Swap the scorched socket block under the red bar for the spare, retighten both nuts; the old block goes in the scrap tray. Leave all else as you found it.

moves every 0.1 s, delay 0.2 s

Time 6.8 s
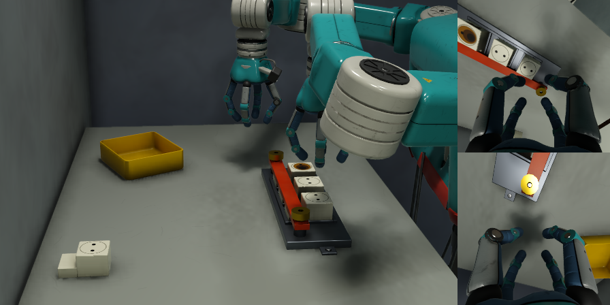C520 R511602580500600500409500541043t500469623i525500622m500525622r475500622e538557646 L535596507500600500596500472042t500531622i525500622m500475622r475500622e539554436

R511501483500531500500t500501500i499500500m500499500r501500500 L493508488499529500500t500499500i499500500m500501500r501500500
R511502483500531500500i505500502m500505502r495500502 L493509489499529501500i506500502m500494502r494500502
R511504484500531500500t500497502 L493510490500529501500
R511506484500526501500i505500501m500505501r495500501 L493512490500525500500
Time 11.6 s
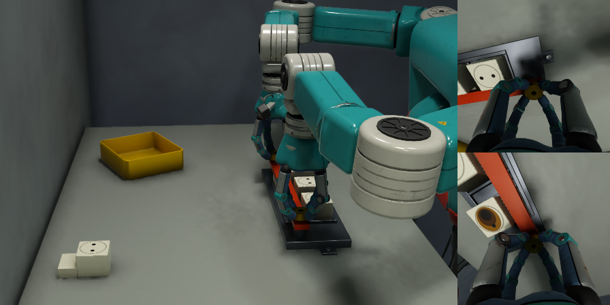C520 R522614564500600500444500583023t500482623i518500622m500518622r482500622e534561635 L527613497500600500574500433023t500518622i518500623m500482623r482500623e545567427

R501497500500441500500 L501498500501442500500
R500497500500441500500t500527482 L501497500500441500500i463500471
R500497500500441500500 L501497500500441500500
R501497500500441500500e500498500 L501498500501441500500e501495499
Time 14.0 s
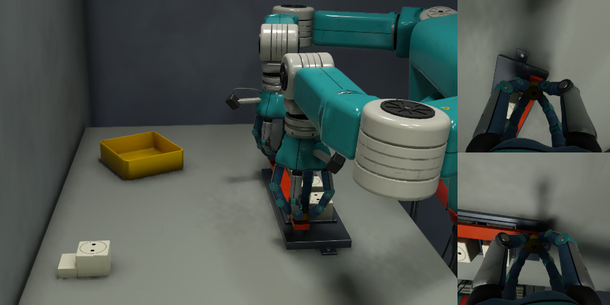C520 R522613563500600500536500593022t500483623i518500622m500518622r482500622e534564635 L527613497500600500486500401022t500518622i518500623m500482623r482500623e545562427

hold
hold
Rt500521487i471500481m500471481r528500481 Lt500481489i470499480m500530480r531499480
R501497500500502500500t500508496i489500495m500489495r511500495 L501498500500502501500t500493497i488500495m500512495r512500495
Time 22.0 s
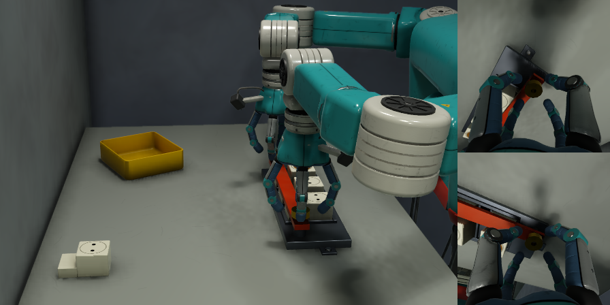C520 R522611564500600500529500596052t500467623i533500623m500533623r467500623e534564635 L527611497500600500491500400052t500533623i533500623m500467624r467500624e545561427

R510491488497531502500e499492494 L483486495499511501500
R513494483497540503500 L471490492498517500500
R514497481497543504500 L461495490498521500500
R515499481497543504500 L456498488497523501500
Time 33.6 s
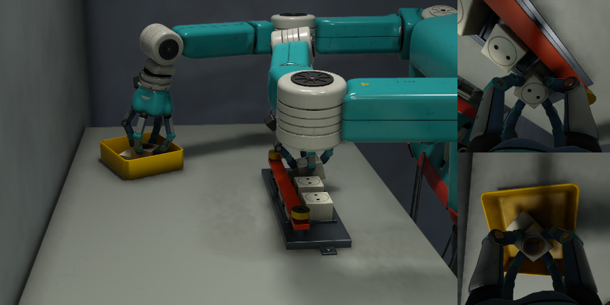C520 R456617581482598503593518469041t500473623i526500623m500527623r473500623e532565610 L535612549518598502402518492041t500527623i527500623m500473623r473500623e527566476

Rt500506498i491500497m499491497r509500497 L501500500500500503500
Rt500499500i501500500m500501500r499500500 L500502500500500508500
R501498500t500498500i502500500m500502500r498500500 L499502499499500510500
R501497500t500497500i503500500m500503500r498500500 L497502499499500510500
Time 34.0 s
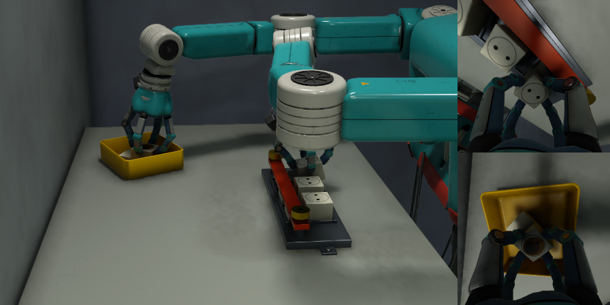C520 R456618581482598503593518469042t500473623i527500623m500528623r472500623e532565610 L535613549514599501401514492041t500527623i527500623m500473623r473500623e527565476

R501496500t500497500i503500500m500503500r497500500 L496501500500500509500
R501494500t500497500i503500500 L495500500500500506500
R501491500i503500500m500502500 L495500500500500503500
R501489500 L496499500500500502500
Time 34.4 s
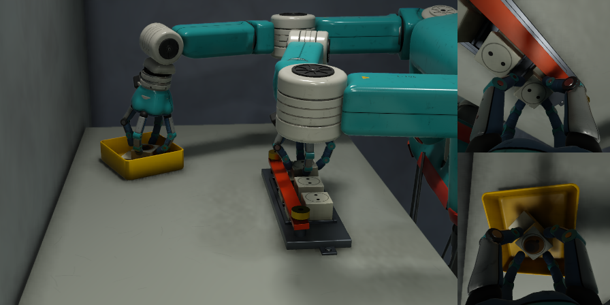C520 R457617581482598503593518469050t500469623i531500623m500531623r468500623e532564610 L533614549499600500400499492041t500527623i527500623m500473623r473500623e527563477

R501487500t500499500 L499499499500500503500
R501485500i501500500 L501500499500500505500
R501484499 L502501500500500505500
R501486500 L502501500499500505500
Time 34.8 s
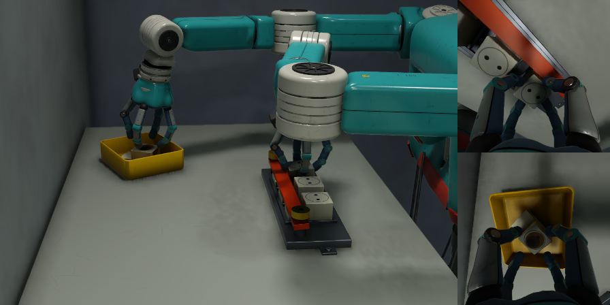C520 R457612581482598503593518469052t500467623i532500623m500532623r468500623e532563610 L532614549496600500400496492041t500527623i527500623m500473623r473500623e527563477

R501491500r499500500 L502500500499499504500
L502500500500500503500
hold
hold
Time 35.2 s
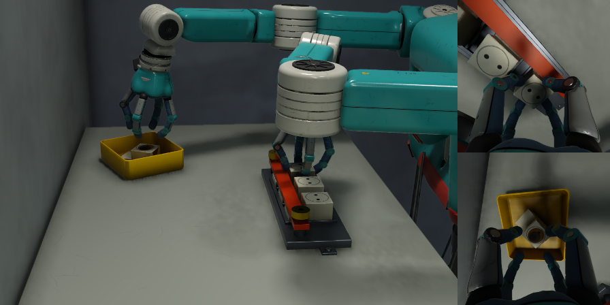C520 R457608581482598503593518469052t500467623i533500623m500533623r467500623e532560609 L533615549489599499401489492041t500527623i527500623m500473623r473500623e527562478

Rt500505500i495500500m500495500r505500500 Lt500490497i486500495m500515495r515500495
Lt500498499i496500499m500504499r504500499
Rr505500500 Lt500501500i501500500m500499500r499500500
Rt500504499i494500499m500494499r505500499 Lt500502500i502500500m500498500r498500500
Rt500501500i499500500m500499500r501500500 Lt500503500i503500500m500497500r497500500
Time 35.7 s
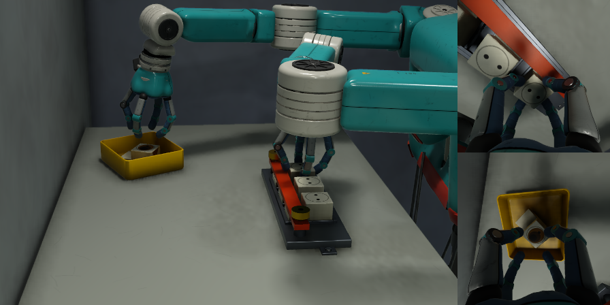C520 R457608581482598503593518469044t500471623i529500623m500529623r471500623e532560609 L533615549489599500401489492043t500528623i528500623m500472623r472500623e527562478

Lt500503500i503500500m500497500r497500500
hold
Li502500500m500497500r498500500
R504497499500499500500 Lt500501500
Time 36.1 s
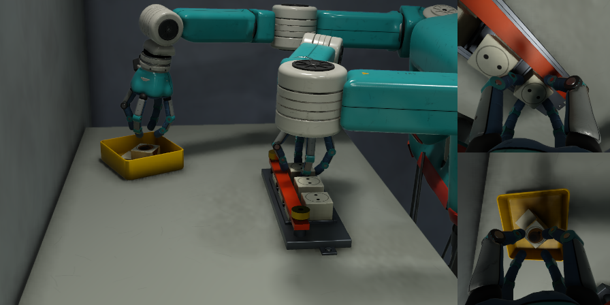C520 R457608581482598503593518469040t500473623i527500623m500527623r473500623e532560609 L533615549489599500401489492049t500531623i531500623m500469624r469500624e527562478

R513495496500493499500e499496521 L501498500i501500500
R524494494500486498500 L501497500
R536495491500479497500 L501495500
R545498488500474496500 L501493500
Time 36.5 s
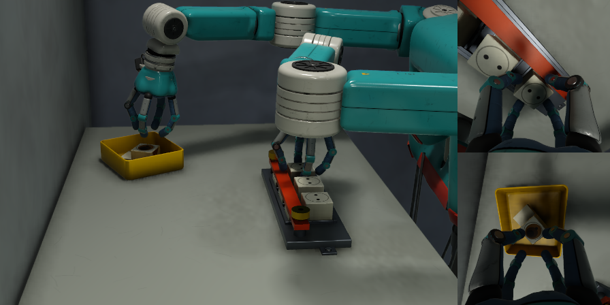C520 R460607580483598502596517476041t500473623i527500623m500527623r473500623e532559614 L533615549489599500401489492053t500533623i532500623m500467624r468500624e527562478

R549499487500471496500 L501491500
R551499486501469496500 L501488498500498500500
R552499485502469496500e504500518 L501484492500492500500
R552499485502469495500e503498512 L499482482500485499500
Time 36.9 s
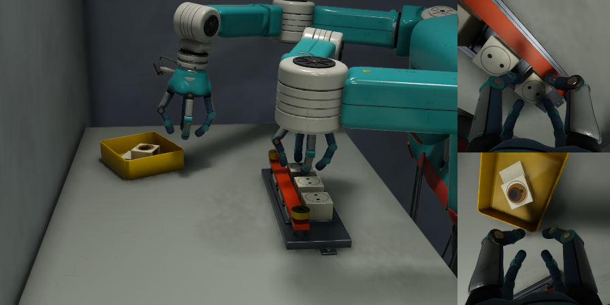C520 R483607574489599496597512521041t500473623i527500623m500527623r473500623e534560633 L533612548489599499401489491053t500533623i532500623m500467624r468500624e527560477

R552499485502469495500 L497486468501478498500
R551499485503470496500 L496492457501473497500
R548499485503471497500 L496497451501470497500
R546499487503473498500 L496499450502469497500
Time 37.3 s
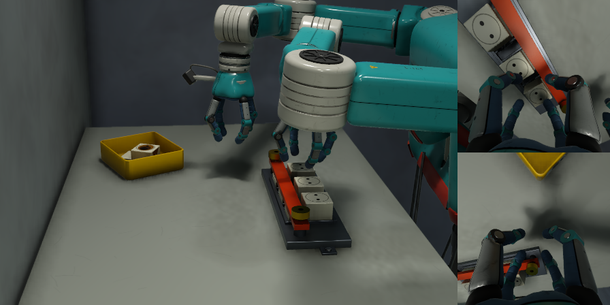C520 R505607568497600497577505563041t500473623i527500623m500527623r473500623e535560636 L531606535492600497408491461053t500533623i532500623m500467624r468500624e528557465

R536501490503479498500 L495499449502470497500
R525502493502485499500 L495498449502470497500
R513501496 L495498451502470498500
L496499456502473498500
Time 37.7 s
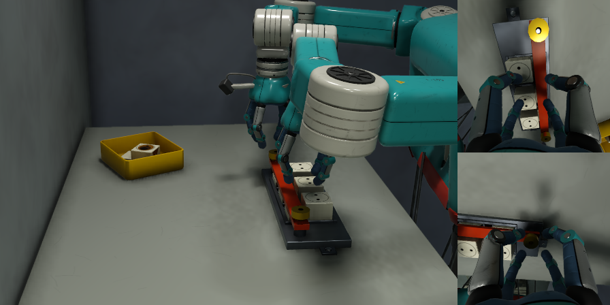C520 R520607564499600500554501584041t500473623i527500623m500527623r473500623e534560635 L529606516497600498432496427053t500533623i532500623m500467624r468500624e533558448

R501498500500500499500 L497501466502480499500
L498503476501486499500
R500499500 L500501489500493500500
L501499497
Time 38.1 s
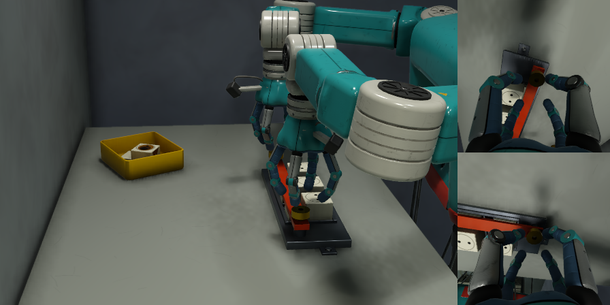C520 R522607563500600500551500586041t500473623i527500623m500527623r473500623e534561634 L527607497500600500464500407053t500533623i532500623m500467624r468500624e545558427

hold
hold
R501502500500496500500 L500502501500495500500t500495500i495500500m500506499r505500499
R501505501500491500500 L500506501500490500500
R500507501500490501500 L500507501500488500500t500499500i499500500m500502500r502500500
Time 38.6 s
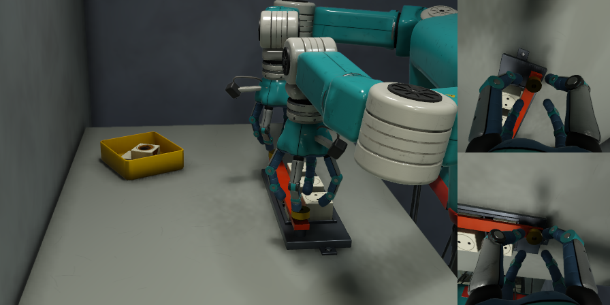C520 R522608563500600500550500587041t500473623i527500623m500527623r473500623e534561634 L527607497499600500467500406053t500532623i532500623m500467624r468500624e546558427

R500507500500490501500 L501507500500489500500t500496499i493500498m500507498r508500498e500500500
R501506500500492500500 L501506500500491500500t500499500i499500500m500501500r501500500
R501505500500494500500 L501505500500493500500t500495499i493500498m500507498r507500498
R501503500500496500500 L501504500500496500500t500501501i501500501m500499501r498500501
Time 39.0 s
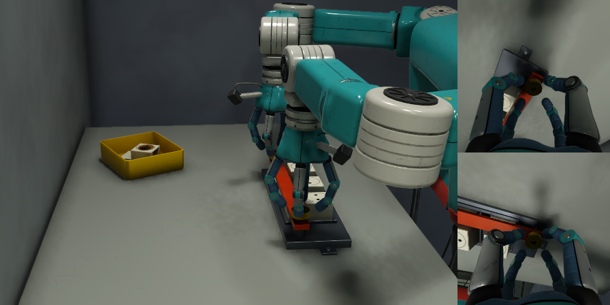C520 R522611563500600500537500593041t500473623i527500623m500527623r473500623e534563635 L527611497500600500483500401041t500528623i527500622m500473622r474500622e546558427

R501502500 L501502500500498500500i502500501
L501501500
hold
hold
